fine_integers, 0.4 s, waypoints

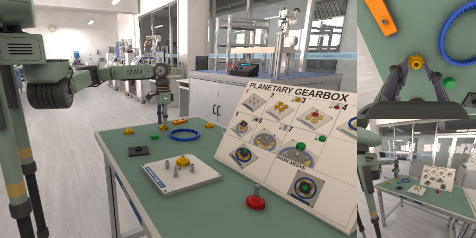R 685 108 42, 0 0 -100, -16 -99 0, 42. Base. Camera 232 -858 354, 47 84 -27, 87 -49 0
68499,10850,4187,31276,-2483,-21,4226,0,0,0

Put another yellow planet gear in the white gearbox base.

68499,10850,3587,31273,-2611,-50,1226,-1,2,1
